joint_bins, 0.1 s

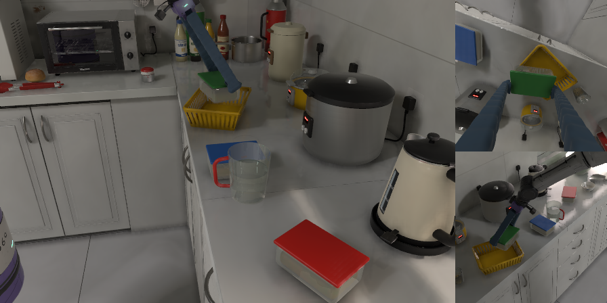R joints -32 27 97 -18 30 33, 801 403 174, 47 11 -88, -22 98 1, 153. Torso joints 83. Camera 579 -850 595, 16 86 -49, 98 -18 0

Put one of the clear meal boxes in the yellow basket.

123 132 121 118 137 153 192 128
